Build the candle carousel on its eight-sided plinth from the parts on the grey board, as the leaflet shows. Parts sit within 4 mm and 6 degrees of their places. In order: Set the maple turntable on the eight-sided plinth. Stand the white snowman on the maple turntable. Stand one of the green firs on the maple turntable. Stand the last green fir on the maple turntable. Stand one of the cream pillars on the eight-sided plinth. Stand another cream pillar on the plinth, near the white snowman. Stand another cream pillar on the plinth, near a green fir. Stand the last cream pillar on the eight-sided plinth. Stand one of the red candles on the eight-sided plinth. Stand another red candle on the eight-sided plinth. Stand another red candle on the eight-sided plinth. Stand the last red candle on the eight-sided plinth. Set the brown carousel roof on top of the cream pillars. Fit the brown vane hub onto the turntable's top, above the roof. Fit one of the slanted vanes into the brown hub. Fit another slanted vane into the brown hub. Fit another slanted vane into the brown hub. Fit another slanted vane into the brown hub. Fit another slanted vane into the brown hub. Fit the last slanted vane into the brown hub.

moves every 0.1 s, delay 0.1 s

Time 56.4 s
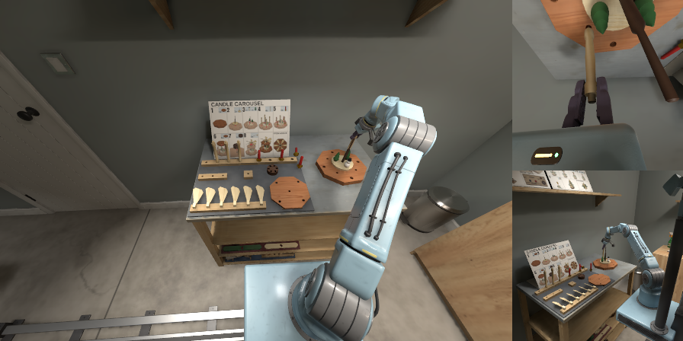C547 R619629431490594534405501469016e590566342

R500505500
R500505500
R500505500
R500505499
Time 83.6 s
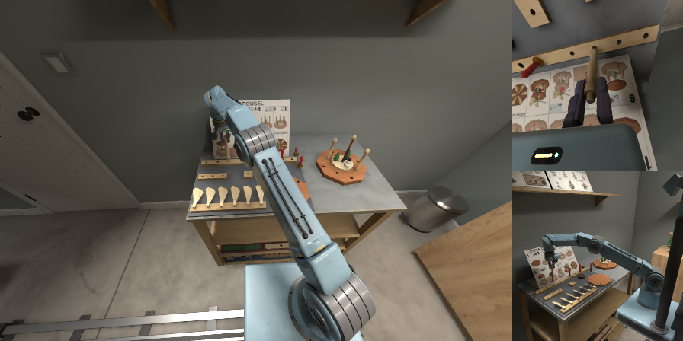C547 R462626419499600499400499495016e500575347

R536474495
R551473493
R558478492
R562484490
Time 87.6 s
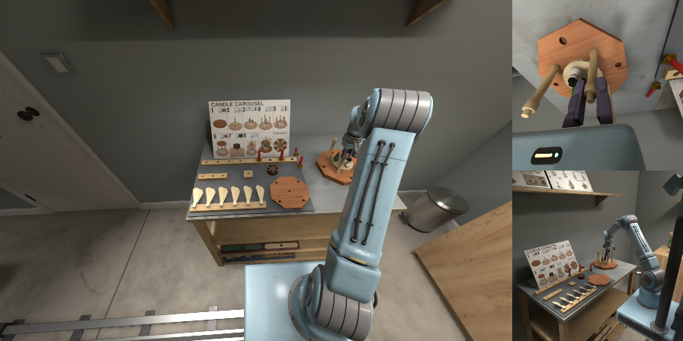C547 R599634400500600500400500495016e568546334

R500500500
R499499500
R498496500
R499486500
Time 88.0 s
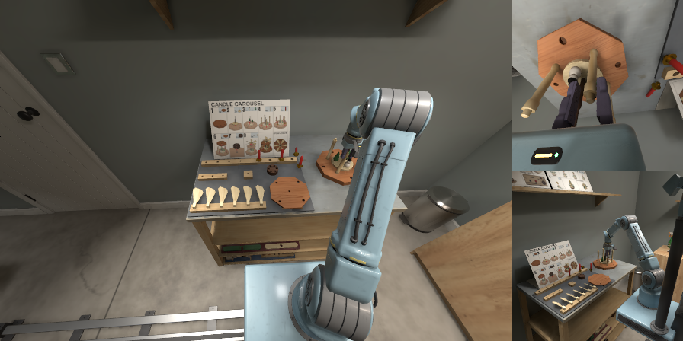C547 R599633400500600500400500495026e568546334

R500475500
R500470500
R497473501500500500503
R482483506
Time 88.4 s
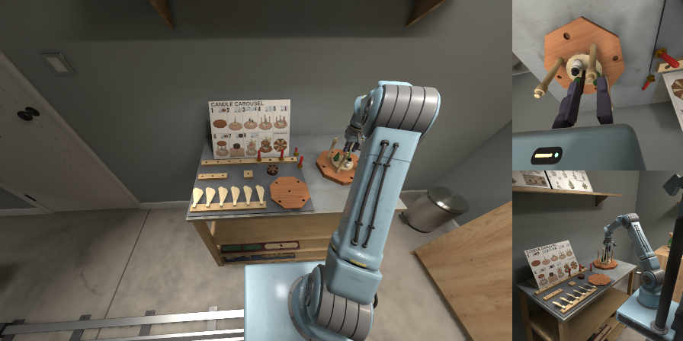C547 R599623400500600501400500495026e567543331

R465495512
R453500517
R447500518
R445500518
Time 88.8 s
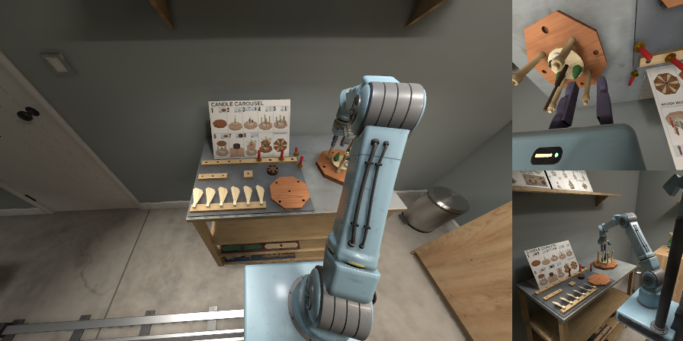C547 R582620406500600501400500495029e560542332

R444501519
R446505519499500500500
R447509519
R449517518
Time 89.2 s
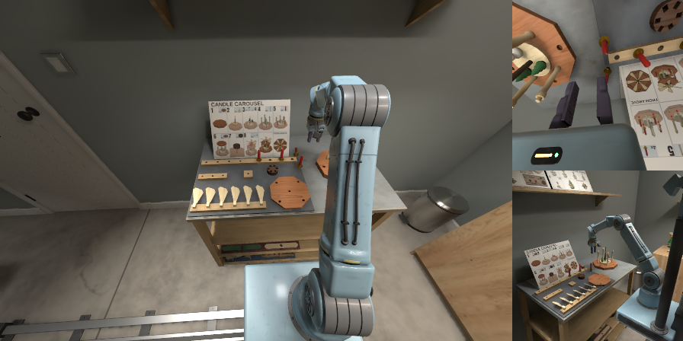C547 R558621414500600500400500495029e549544336

R452524516
R457530515
R464531512
R473525509
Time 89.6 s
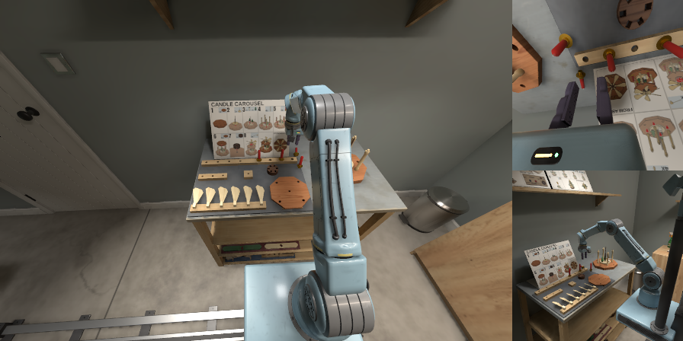C547 R538632421500600499400500495029e540552344

R481516506
R490508503
hold
hold
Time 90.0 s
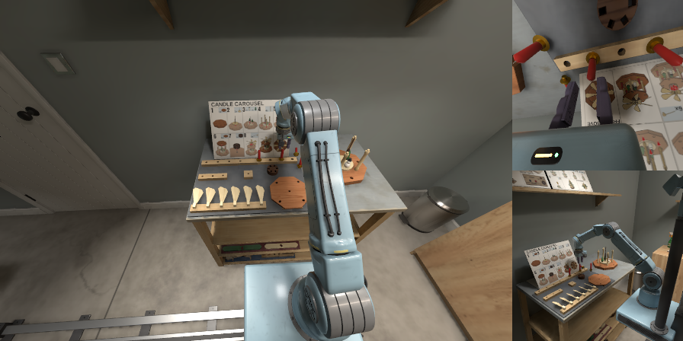C547 R530639423499600499400499495029e535557348

hold
R500509502501500500500
R501518503502500500500
R501522502
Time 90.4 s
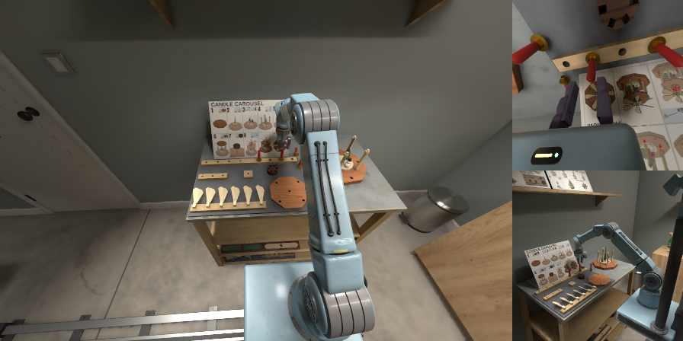C547 R530641423499600500400499495029e535557348

R501520500
R501516499
R502510500
R502504500
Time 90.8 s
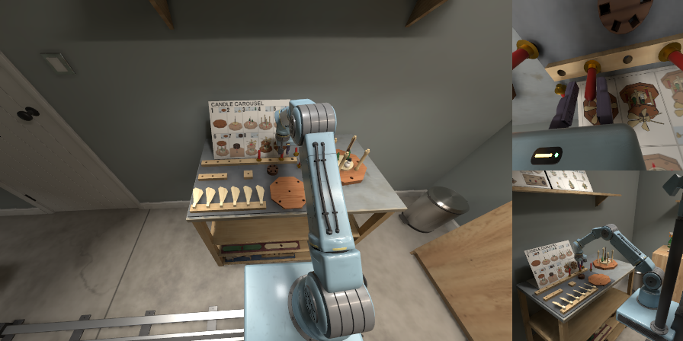C547 R531649423499600501400499495029e535560350

hold
hold
R500500500500500500471
hold
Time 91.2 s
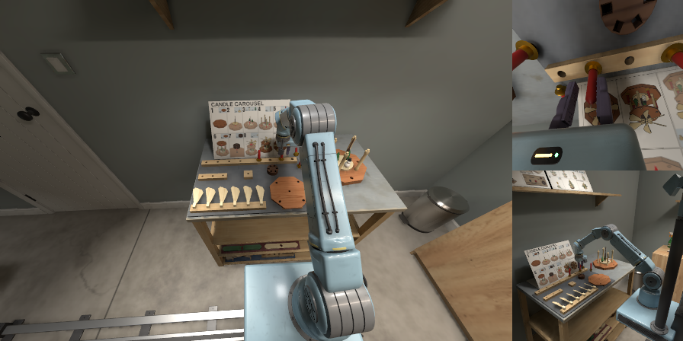C547 R531650424499600501400499495029e535561351

hold
R501500500
hold
hold
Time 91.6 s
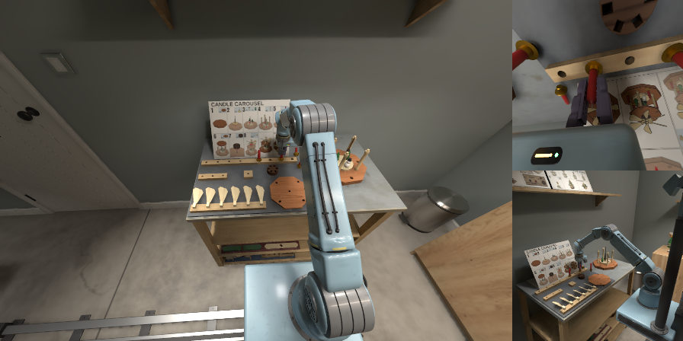C547 R531650424499600501400499495012e535561351

hold
hold
R500491500
R500481500
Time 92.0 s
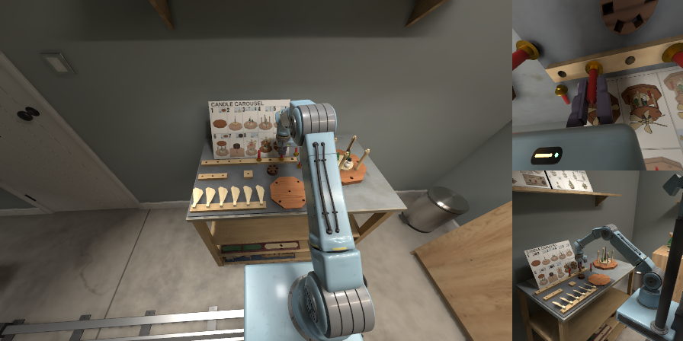C547 R532650424499600501400499495012e535561351

R500477500
R501477500
R509470496500498500500
R520459491500496500500
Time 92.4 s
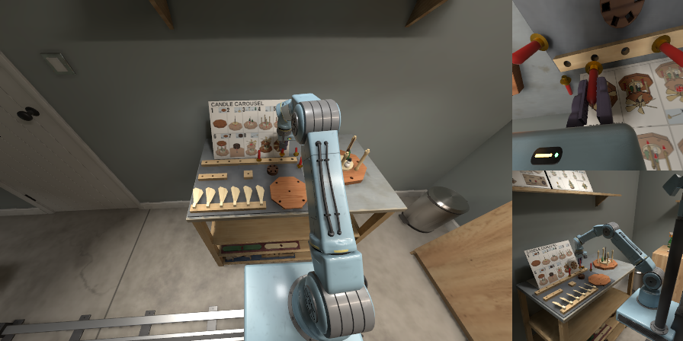C547 R532639423499600501400499495012e536557348

R527450488500495500500
R529446488499495500500
R530444487499495500500
R532445487500495500500
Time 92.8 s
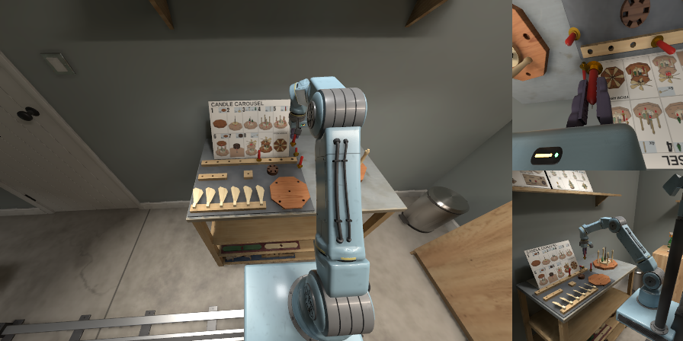C547 R544617418499600501401500488012e542547340

R537449487500495500500
R543454489499494500500
R551462490499494500500
R556471491500494500500
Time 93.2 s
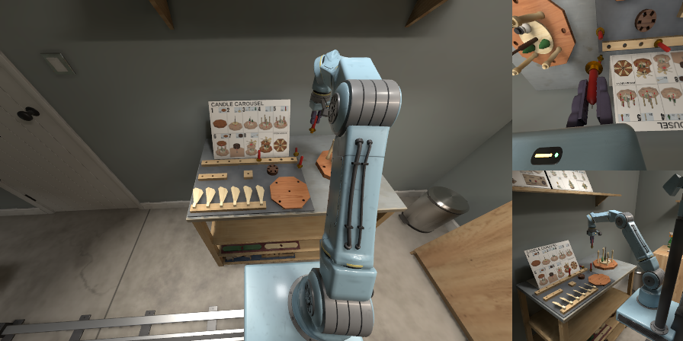C547 R561595413500600501402500479012e550540332

R561481493500494500500
R563490496500495500500
R564497497499495500500
R565500497500495500500
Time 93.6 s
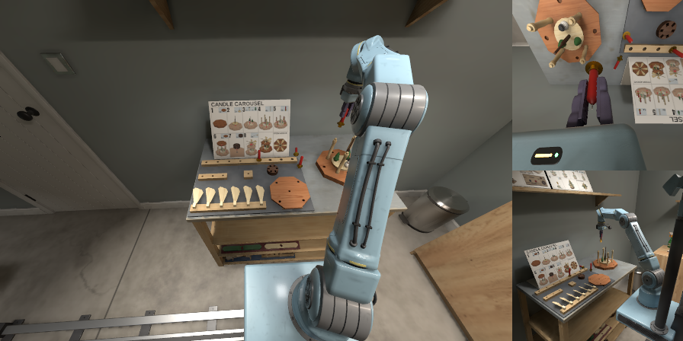C547 R589588410500600501404500471012e562542332

R564504498500495500500
R563509499500494500500
R559522502500493500500
R551535505500493500500
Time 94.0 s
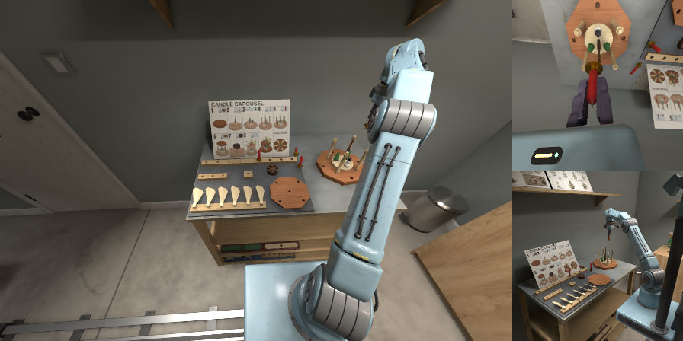C547 R617591410499600501407500462012e577553338

R538548508500494499500
R525556510500494499500
R513562511500494500500
R506563513501495500500
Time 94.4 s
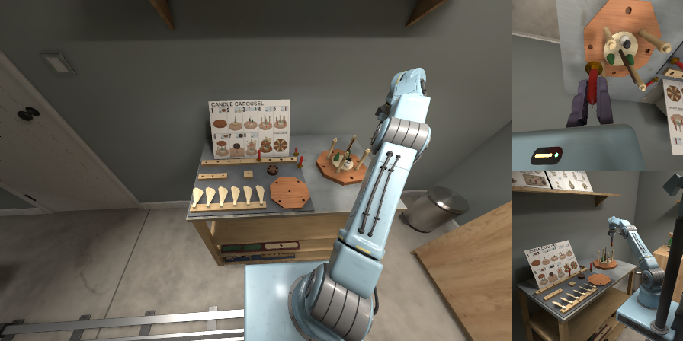C547 R632613413500600500412500453012e589567343

R502561512501495499500
R501556511500495499500
R501544509500497500500
R500528507501498500500
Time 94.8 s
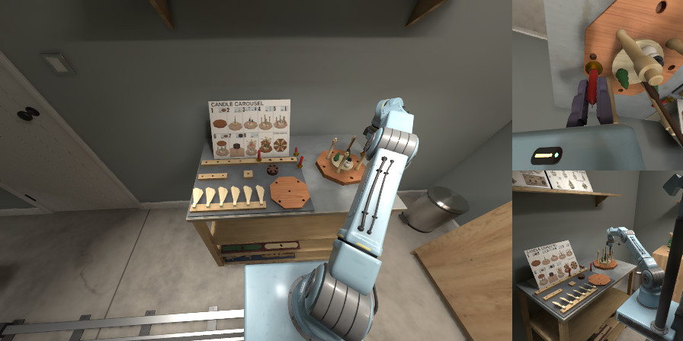C547 R634639418500600500415500447012e592577348

R500513503
hold
R500501500
hold
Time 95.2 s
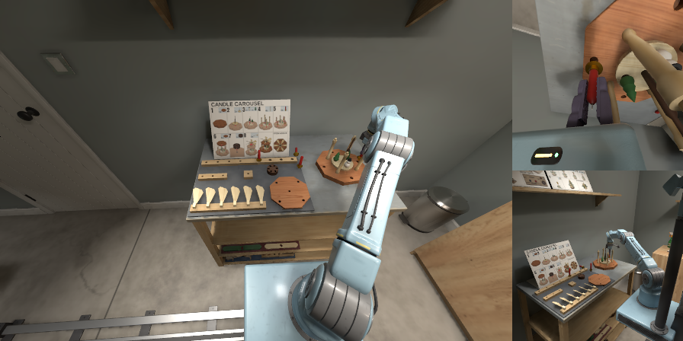C547 R634644419500600501416501446012e593581349

hold
hold
R500501500
R500503500
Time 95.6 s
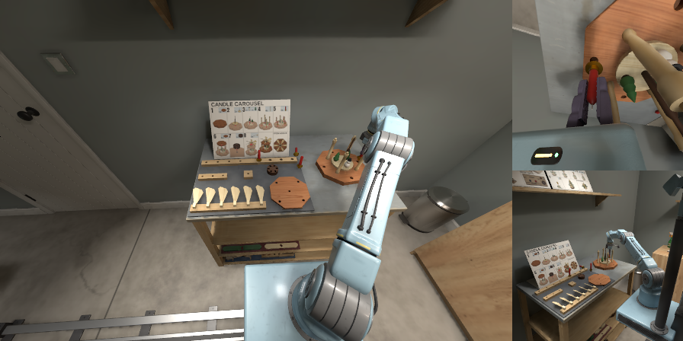C547 R634644419500600501416501446012e593581349

R500505499
R501505499501500501500
R501505500
R500505500500500500500
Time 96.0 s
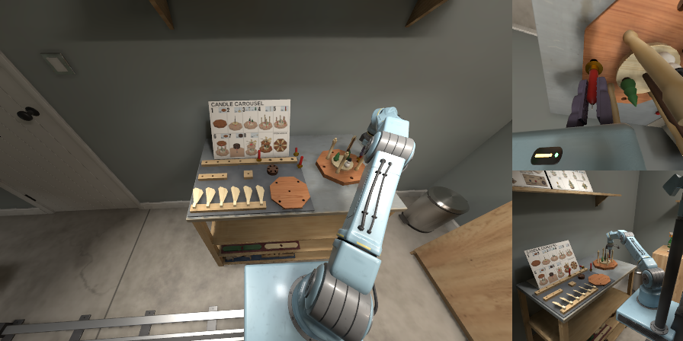C547 R634646419499600502416500446012e594581349

R499505500
R500504500
R500505500
R500505500
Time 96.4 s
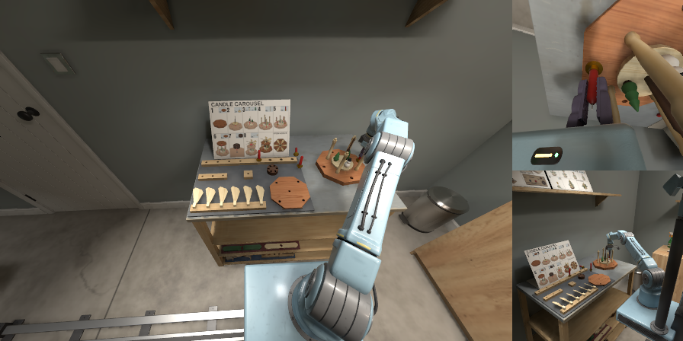C547 R634648419499600502416500446012e594582349

R500504500
R500504500
R500505500
R500503500
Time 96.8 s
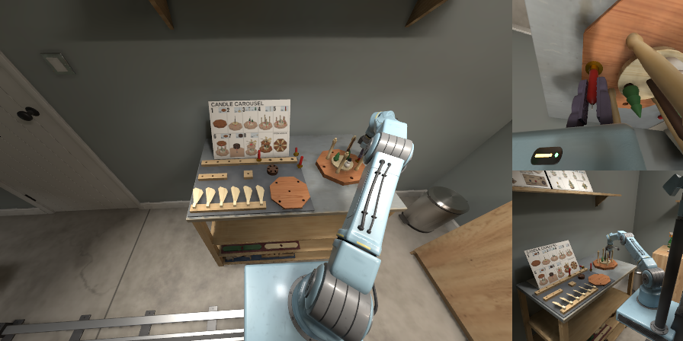C547 R634650419499600502416500446012e594583350

hold
hold
R500502500500500500510
R500500500
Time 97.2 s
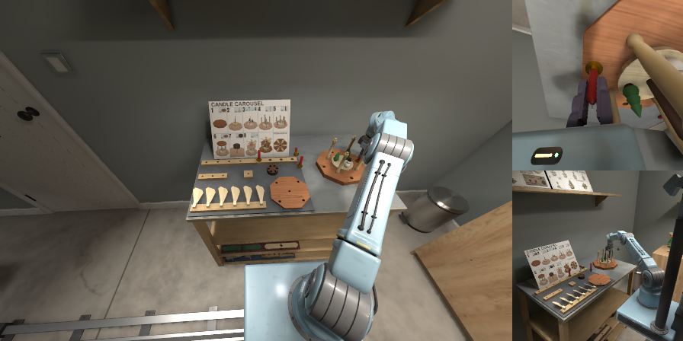C547 R634650419499600502416500446012e594583350

R499499500
R499496499
R499485499
R500473500
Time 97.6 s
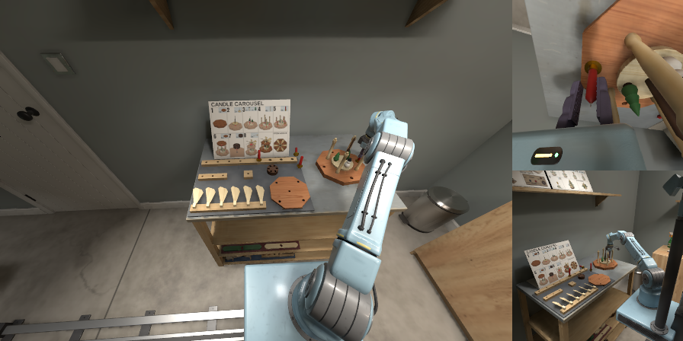C547 R634649419499600502416500446022e594582349

R500468500
R498468500500500500507
R488465499497500498500
R476461497494500496500
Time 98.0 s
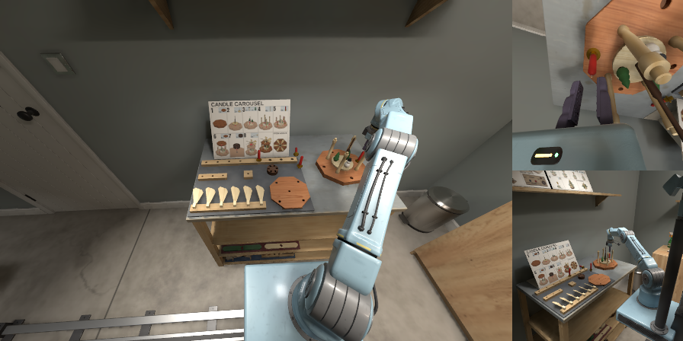C547 R633635419500600501416501446025e592578348

R467457497492500495500
R464453496491500495500
R460454495490500495500
R454458495490500494500
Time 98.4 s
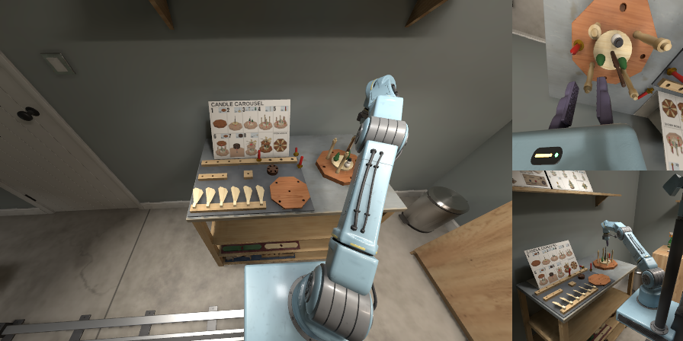C547 R619615417507599489416500446029e581569349

R448469495490500494500
R442480494490500494500
R441494493490500494500
R440505493489500494500
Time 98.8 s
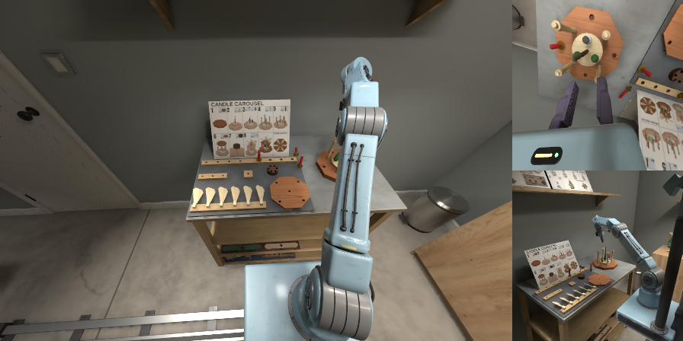C547 R596603414516596476416500446029e565562350

R443520494489500494500
R449532495490500494500
R456542495490500494500
R463548495490500494500
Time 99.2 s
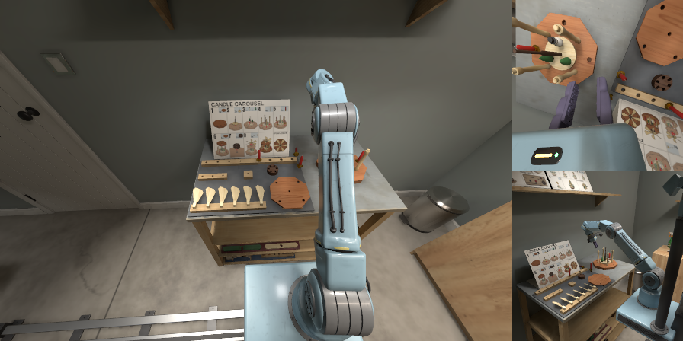C547 R574611412524590463416500446029e549560351

R468549496491500495500
R470545496492500495500
R476535497494500496500
R485523499496500498500
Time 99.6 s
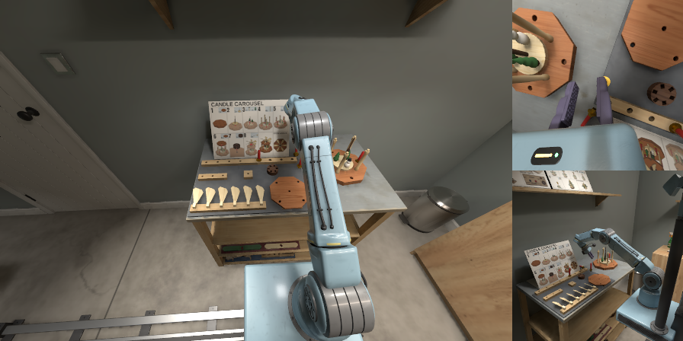C547 R558634410532580450416499446029e538570357

R493511499
hold
hold
R500500500
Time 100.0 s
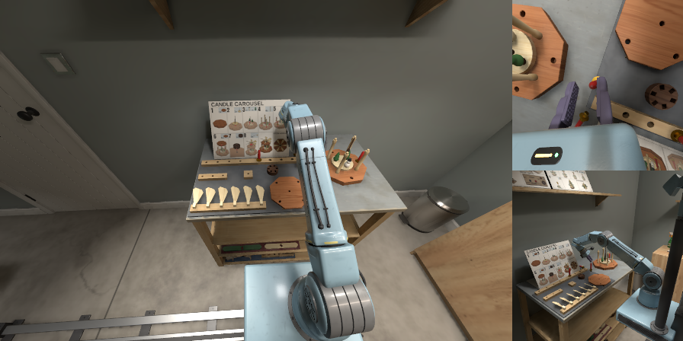C547 R555638410533579448416499446029e535574359

R500502500
R502510499501499499500
R503519499
R502523500501500499500
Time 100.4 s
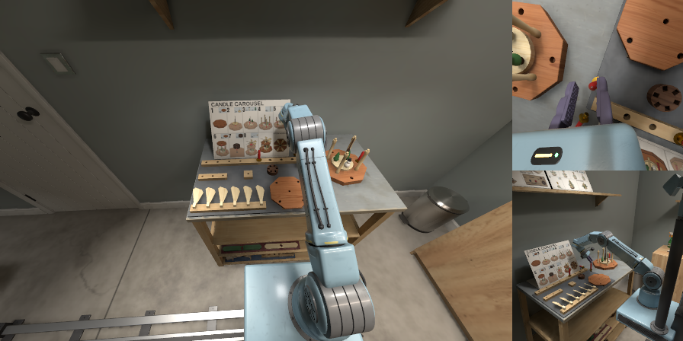C547 R555640409533579448416500446029e535574359

R502522500
R502517500
R502510501
R501505501
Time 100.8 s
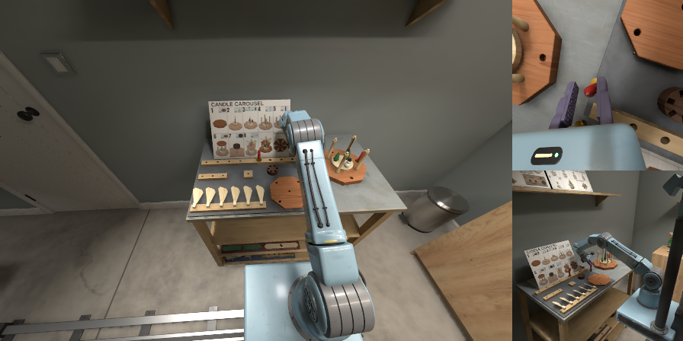C547 R556649409534579449416501446029e536577360

hold
hold
R500500500500500500471
hold
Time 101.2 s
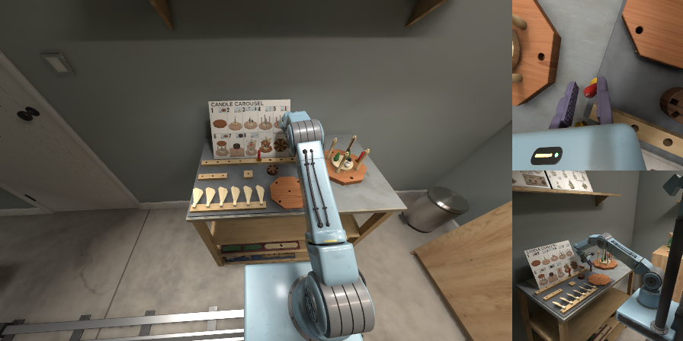C547 R556651410534579449416501446029e536578361

R500500501
hold
hold
hold
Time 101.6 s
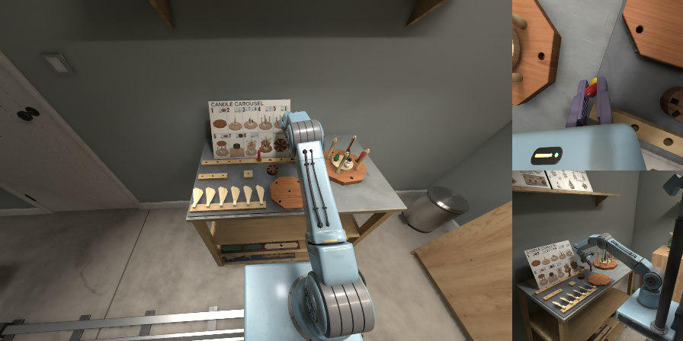C547 R556651410534579449416501446012e536578361

hold
hold
R500491500
R500481500
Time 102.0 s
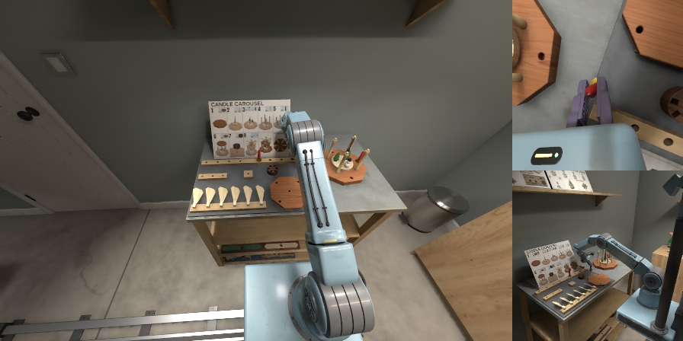C547 R556650410534579449416501446012e536578361

R500477499
R503480502500498500500
R518488513500492500500
R536497524500485500500
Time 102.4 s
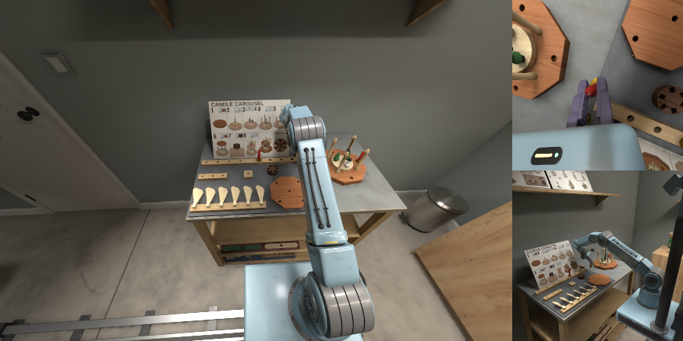C547 R558641411535579451418501443012e536574359

R550501531499479500500
R555500532500476500500
R558500532500475500500
R559500532500475500500
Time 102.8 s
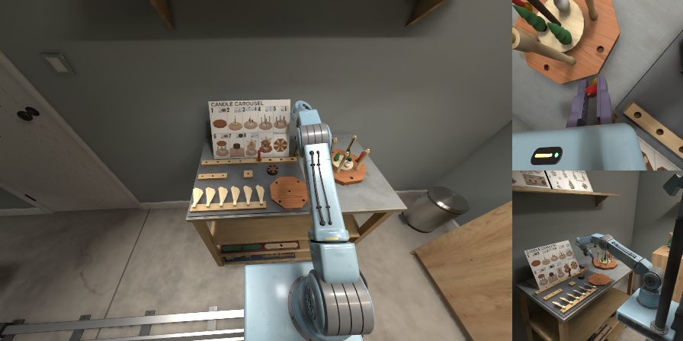C547 R580641424549579463440500420012e544582363

R557501530500475500500
R553503526501477500500
R542504517501482500500
R530505509500487500500
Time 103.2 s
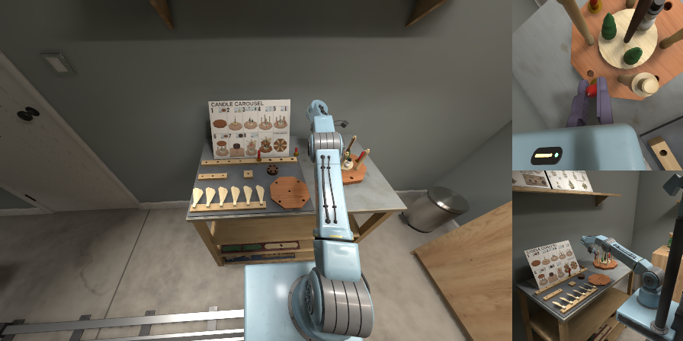C547 R601641435558579480467500405012e556591365

R514503504501493500500
hold
hold
hold
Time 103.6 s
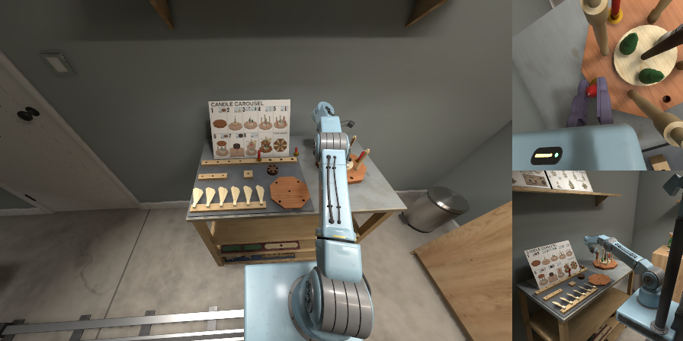C547 R609643437560579488479501402012e561591365

hold
R499502500
R499505500500500499500
R499506500
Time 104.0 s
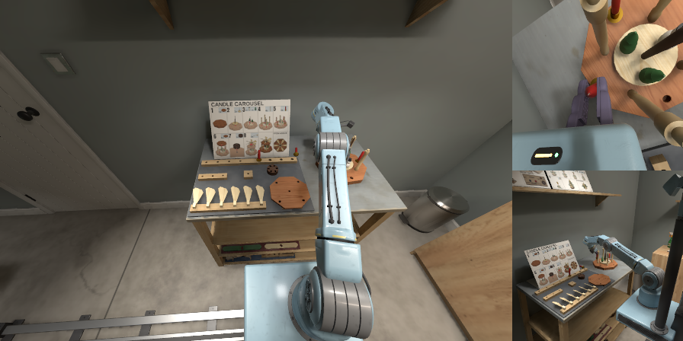C547 R609643437560579488479501402012e560591365

R500505500
R500504500
R500505500
R500505500
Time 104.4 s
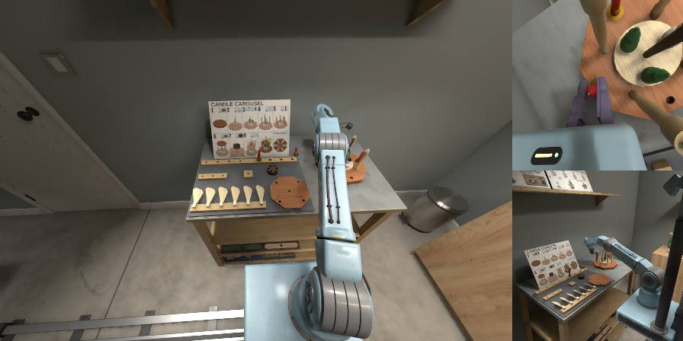C547 R609646437561579488479502402012e560591365

R500505500
R500505500
R500506500
R500506501
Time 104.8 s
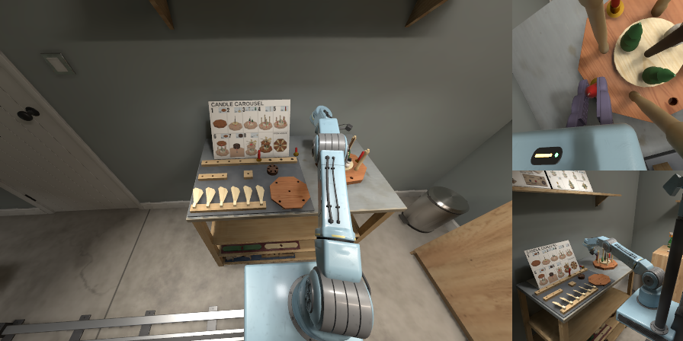C547 R609648437561579488479501402012e560592365

R500504501
R500504501
R500505500
R500505500
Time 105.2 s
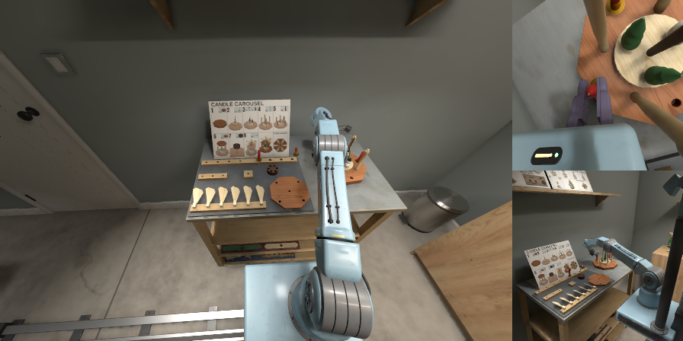C547 R609649437561579488479501402012e560593366

hold
hold
R500503500500500500510
R500500500
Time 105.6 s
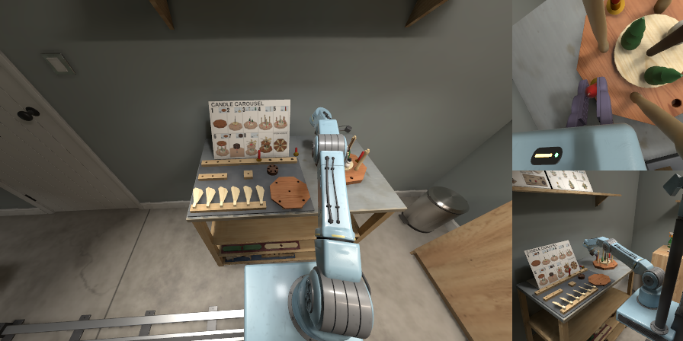C547 R609649437561579488479502402012e560593366

R500498500
R500495499
R500486499
R500474500
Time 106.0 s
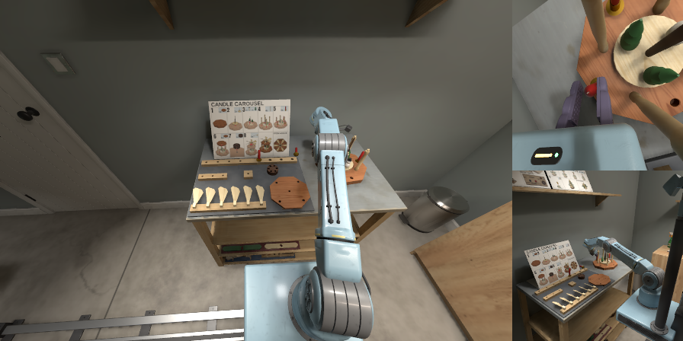C547 R609648437561579488479502402022e560592365

R500467500
R499467498500501500507
R496463490501508503500
R491458482502515505500
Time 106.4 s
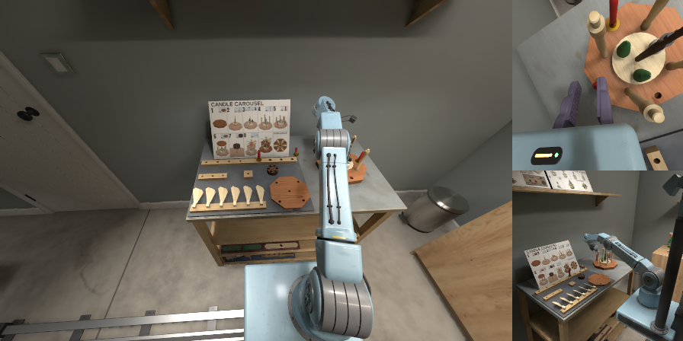C547 R608634436560579487477502403029e560587364

R481457476503521507500
R468457474504525509500
R455465476504526509500
R444477480505527508500
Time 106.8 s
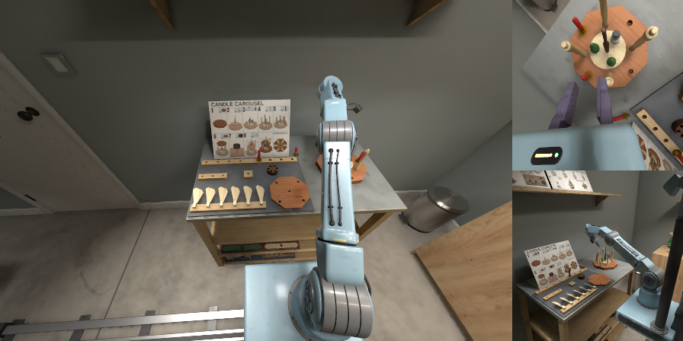C547 R598615426544586475447503415029e558577360

R437489485505525507500
R435495488505523506500
R434500491506522505500
R434501491506521505500
